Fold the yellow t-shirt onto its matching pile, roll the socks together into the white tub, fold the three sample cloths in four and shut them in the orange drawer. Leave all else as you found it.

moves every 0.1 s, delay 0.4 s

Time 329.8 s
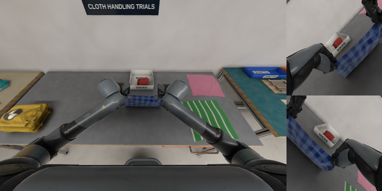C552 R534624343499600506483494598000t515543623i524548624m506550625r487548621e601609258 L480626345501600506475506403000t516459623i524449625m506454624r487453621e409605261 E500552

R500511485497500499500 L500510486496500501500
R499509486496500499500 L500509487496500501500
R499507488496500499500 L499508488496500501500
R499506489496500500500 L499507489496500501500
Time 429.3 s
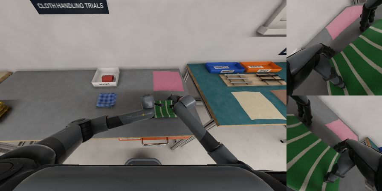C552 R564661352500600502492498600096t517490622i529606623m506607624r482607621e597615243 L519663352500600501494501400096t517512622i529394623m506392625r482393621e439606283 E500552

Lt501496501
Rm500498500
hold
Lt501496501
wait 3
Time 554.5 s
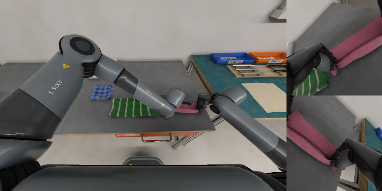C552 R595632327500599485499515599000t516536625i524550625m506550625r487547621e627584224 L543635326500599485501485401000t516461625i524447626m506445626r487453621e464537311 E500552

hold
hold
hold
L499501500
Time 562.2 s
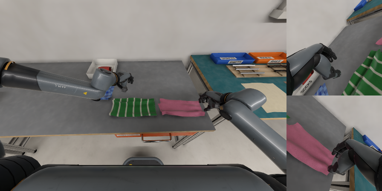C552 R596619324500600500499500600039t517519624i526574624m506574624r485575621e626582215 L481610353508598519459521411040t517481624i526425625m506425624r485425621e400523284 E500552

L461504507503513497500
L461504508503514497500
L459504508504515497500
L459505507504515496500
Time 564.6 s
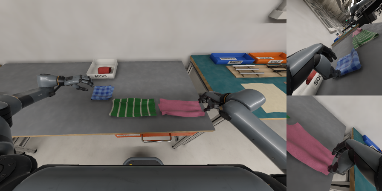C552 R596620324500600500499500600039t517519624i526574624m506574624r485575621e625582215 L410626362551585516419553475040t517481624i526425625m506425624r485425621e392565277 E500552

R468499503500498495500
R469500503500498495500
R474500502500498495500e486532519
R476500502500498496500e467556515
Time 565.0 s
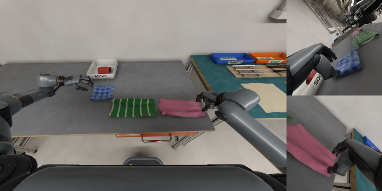C552 R591620325502600500498500600052t517513624i527581624m506581625r484582621e626583217 L410626362550585516419553475040t517481624i526425625m506425624r485425621e392565277 E500552

R472500502500498496500e465551518
R464500502500498494500e472534525
R458501502501497493500e481521532
R455503503501497492500e486512537
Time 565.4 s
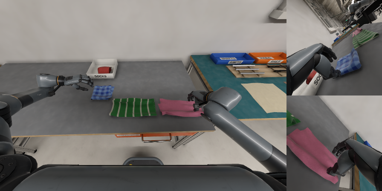C552 R579619326510599500496500600055t517511624i527582624m506582624r484583621e625588226 L410626362550585516419553474040t517481624i526425625m506425624r485425621e392564277 E500552

R456506502502497491500e485509538
R457509502502497491500
R460512501502497492500
R465513500502498494500
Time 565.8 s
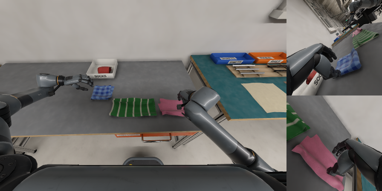C552 R564619327519598502492500600055t517511624i527582624m506583624r484583621e612604236 L410625362550585516419553474040t517481624i526425625m506425624r485425621e392564277 E500552

R471514500501499496500
R478515500
R486514500
R494508500
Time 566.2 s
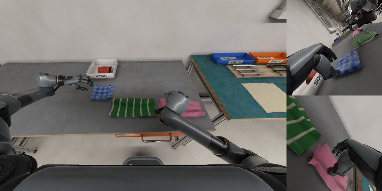C552 R546623328532595506488498599055t517511624i527582624m506583624r484583621e605608252 L410625362550585516419553474040t517481624i526425625m506425624r485425621e392564277 E500552

hold
R500500499
hold
R500501500
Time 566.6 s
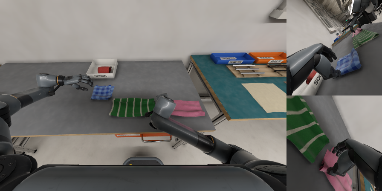C552 R538629328534594506488498599055t517511624i527582624m506583624r484583621e598611256 L410625362550585516419553474040t517481624i526425625m506425624r485425621e392564277 E500552

R499503500
R499505500500499500500
R499507500
R499507500501500501500
R499506500501500501500
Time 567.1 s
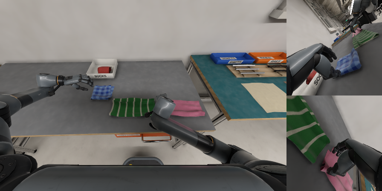C552 R538629328534594506488498599055t517511624i527582624m506583624r484583621e598611256 L410625362550585516419553474040t517481624i526425625m506425624r485425621e392564277 E500552

R499504500
hold
hold
hold
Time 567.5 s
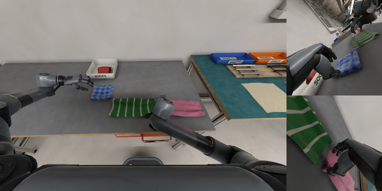C552 R537632328533594507487497599055t517511624i527582624m506583624r484583621e598612255 L410625362550585516419553474040t517481624i526425625m506425624r485425621e392564277 E500552

R500501500
R500504500
R500506499
R500506499
R500506500
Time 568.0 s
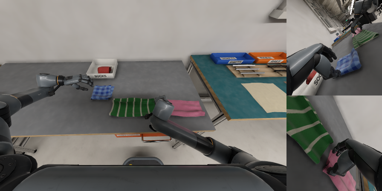C552 R537633328533594507487497599055t517511624i527582624m506583624r484583621e598612254 L410625362550585516419553474040t517481624i526425625m506425624r485425621e392564277 E500552

R500506500
R500507499
R500505499
Ri500501501
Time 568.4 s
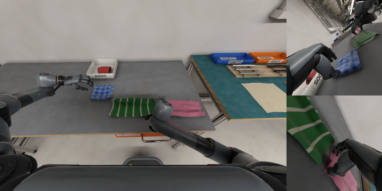C552 R537635328533594508487496599054t517511624i527582624m506583624r484583621e599612254 L410625362550585516419553474040t517481624i526425625m506425624r485425621e392564277 E500552

R501504500
hold
R501503500
Ri500502500
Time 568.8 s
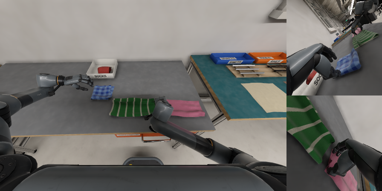C552 R537635328533594508487495599055t516511624i527582624m506583624r484583621e599612254 L410625362550585516419553475040t517481624i526425625m506425624r485425621e392564277 E500552

Rt501499499
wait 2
Rt500498500i500504500m500502500r500502500
R500504499t499493501i501511500m500508500r499507500
R501503497t499488501i502519499m500513500r499512500
R501503497t500488500i502521498m500512500r499512500
R501503497t500492500i502517498
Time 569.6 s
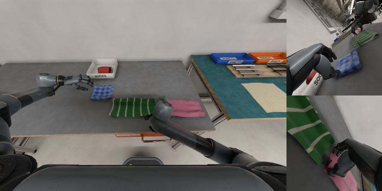C552 R537635328533594508487496599055t517510623i527582625m506583624r484583621e599612254 L410625362550585516419553475040t517481624i526425625m506425624r485425621e392564277 E500552

R500502497t501494499i501509498
R501502496i500503499
R501503496t502497500i499494501
R501502497i499492502
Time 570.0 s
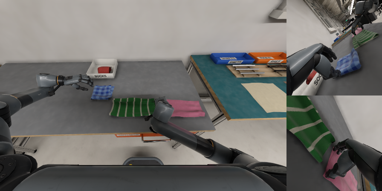C552 R537635327533594508487496599080t516500624i528598624m506594625r483594621e599612253 L410625362550585516419553475040t517481624i526425625m506425624r485425621e392564277 E500552

R501502497i499491502
R501503496t503500500i499493501
R501504496t502503501i500496501m500499500r500496500
R501504496t501508501i500495501m500498500r500494500
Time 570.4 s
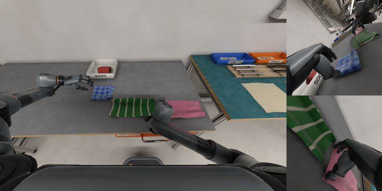C552 R537636326533594508487497599090t516495623i529605623m506597625r483597621e599612252 L410625362550585516419553474040t517481624i526425625m506425624r485425621e392564277 E500552

R501503497t501509501i500494501m500497500
Rt501507501
Rt501503501m500498500r500498500
Rt501501500r500498500
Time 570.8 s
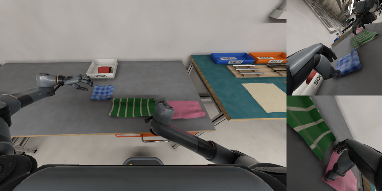C552 R537636325533594508487496599087t516495624i528599624m506597625r483596621e600612251 L410625362551585516419553474040t517481624i526425625m506425624r485425621e392564277 E500552

Rt501500500i500497501
Rt501499499
Rt501499500i500498500
hold
R501502500t501499500r500499500
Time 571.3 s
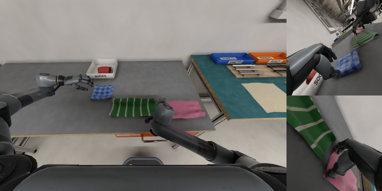C552 R537635324533594508487496599078t516501624i528596625m506594625r484590621e600612251 L410625362551585516419553474040t517481624i526425625m506425624r485425621e392564277 E500552

R501491499
R500479500499500500500
R495472503499501503500
R490473506498502507500t500497500i500503500m500504500r499508500
R485478510498503510500
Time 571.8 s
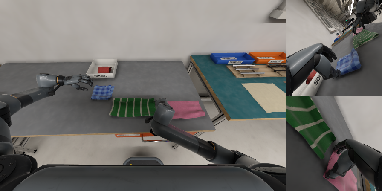C552 R537635324533594508487497599078t516500624i528596625m506594625r484589621e600612251 L410625362551585516419553474040t517481624i526425625m506425624r485425621e392564277 E500552

R483484512498503512500i500502500
R489492508498502508500
R496498502499501503500r500501500
hold
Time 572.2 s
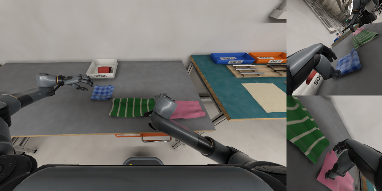C552 R534624326526596505489498599082t516498624i528596625m506595625r483593621e596613255 L410625362550585516419553474040t517481624i526425625m506425624r485425621e392564277 E500552

hold
R498500501500500501500t501504500i499494500m500494500r501494500
R496501502500501501500t501510500i499489500m500489500r501489500
R494502503500501502500t500510500i499488500m500488500r501488500
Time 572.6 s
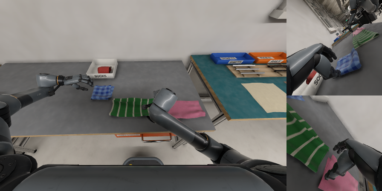C552 R530621328517598502492499600085t516496624i528598625m506597625r483597621e590615258 L410625362550585516419553474040t517481624i526425625m506425624r485425621e392564277 E500552

R493502504500501503500t500509499i499488500m500488500r501488500
R493502504500501503500t500509500i499488500m500488500r501488500
R492502504500501503500t500510500i499488500m500488500r501488500
R491502504500502503500t500511500i499493500m500493500r501494500
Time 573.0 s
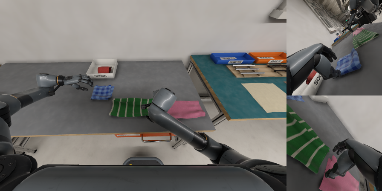C552 R529622329516599502493499600070t517503624i527589625m506589625r484589621e590615258 L410625362550585516419553474040t517481624i526425625m506425624r485425621e392564277 E500552

R490502504500502504500t500509500i499495500m500495500r500495500
R491503504499501504500t500500499m500499500r500497500e496500503
R491503504499501504500t500504499i499494499m500496499r500497500
R491503504500502504500t500503500i500498500m500498500
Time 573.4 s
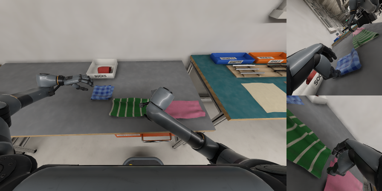C552 R525623331512599502495499600043t517515624i526574625m506574625r485574621e587616259 L410625362550585516419553474040t517481624i526425625m506425624r485425621e392564277 E500552

R492502504500502503500t500504500i500498500m500499500
R493502504500501503500t501509499i500496499m500498500
R493502504500501503500t500501500i500501500m500499500
R494502503500501502500m500501500
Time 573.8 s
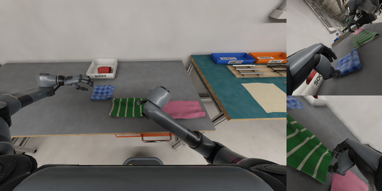C552 R521624332506600500497500600033t517520623i526569624m506571624r485571621e585616260 L410625362550585516419553474040t517481624i526425625m506425624r485425621e392564277 E500552

R495501502500501502500m500501501
R497500501m500501500
hold
hold
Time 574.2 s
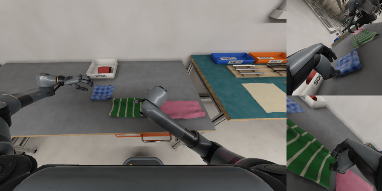C552 R517625334502600500499500600026t517526623i525568624m506569624r485570621e582617260 L410625362550585516419553474040t517481624i526425625m506425624r485425621e392564277 E500552

R500502503
R500504506
R500505506
R500506504
R500507500
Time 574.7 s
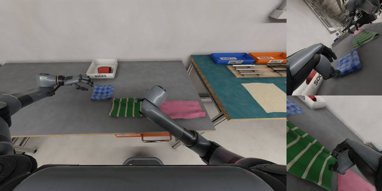C552 R516625335500600500500500600030t517524623i526570625m506570624r485570621e581617261 L410625362550585516419553474040t517481624i526425625m506425624r485425621e392564277 E500552

R500508497
R500508494
R500508493
R500508493
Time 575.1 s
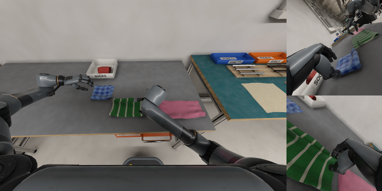C552 R516627337500600500500500600030t517524623i526570625m506570624r485570621e581617261 L410625362550585516419553474040t517481624i526425625m506425624r485425621e392564277 E500552

R501507495
R501506496
R500505497
R500503498
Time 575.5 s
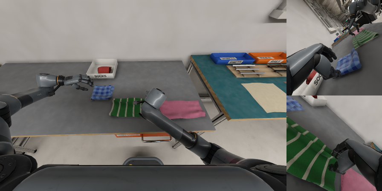C552 R516631335500600500500500600030t517524623i526570625m506570624r485570621e582618258 L410625362550585516419553474040t517481624i526425625m506425624r485425621e392564277 E500552

hold
hold
R500500500
hold
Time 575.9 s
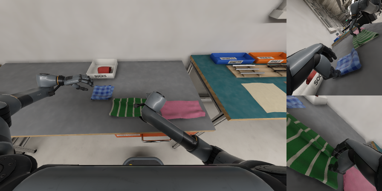C552 R516633333500600500500500600030t517524623i526570625m506570624r485570621e583618256 L410625362550585516419553474040t517481624i526425625m506425624r485425621e392564277 E500552

R500502500
R500504500
R500505500
R500505500
R500505500
R501506500
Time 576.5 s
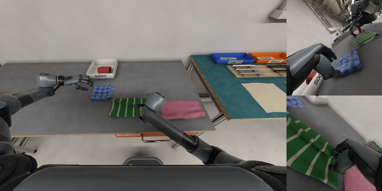C552 R516634333500600500500500600030t517524623i526570625m506570624r485570621e583618256 L410625362550585516419553474040t517481624i526425625m506425624r485425621e392564277 E500552

R501505499500500500500
R501504499
R501503500
Ri500501501m500500501
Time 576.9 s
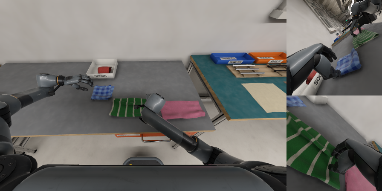C552 R516635333500600500500500600030t517524623i526569624m506570624r485570621e583618255 L410625362550585516419553474040t517481624i526425625m506425624r485425621e392564277 E500552

hold
hold
hold
Rt500498500i500504500m500503500r500502500
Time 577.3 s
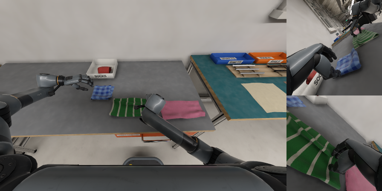C552 R516635333500600501500499600030t517524623i526569624m506570624r485570621e583618255 L410625362550585516419553474040t517481624i526425625m506425624r485425621e392564277 E500552

R500503501t500492500i501511500m500510500r499508500
R500503502t500489500i502516499m500515499r499511500
R501503504t500490500i502516499m500514499
R501502504t500492500i501512499m500510500
R500502503t499493500r500501500
R500502503t499494500i500502500
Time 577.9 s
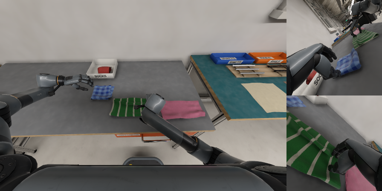C552 R516635333500600501500499600039t517520623i526574625m506575625r485575621e583618255 L410625362550585516419553475040t517481624i526425625m506425624r485425621e392564277 E500552

R500502503i500499501m500502501
R500502503t500505500i500497501m500501501r500498500
Rt501513499i499492500m500498500
Rt501519498i499490500m500496500
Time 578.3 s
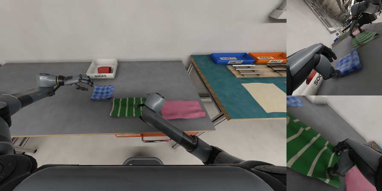C552 R516636335500600501500499600058t517512623i527588624m506585624r484581621e583618256 L410625362550585516419553474040t517481624i526425625m506425624r485425621e392564277 E500552

Rt501516498i499490500m500496500
R501502500t500508499m500496500r500497500
Rt500501500m500496500r500495500
Rt500498501r501494500
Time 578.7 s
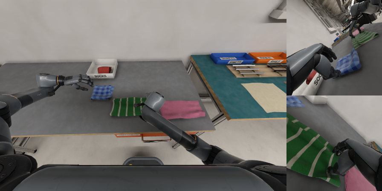C552 R516635336500600501500499600049t517518623i527583624m506583624r484580621e582618257 L410625362550585516419553474040t517481624i526425625m506425624r485425621e392564277 E500552

Rt500497501m500498500
Rt500497501r500497500
Rr500498500
Rt499498500
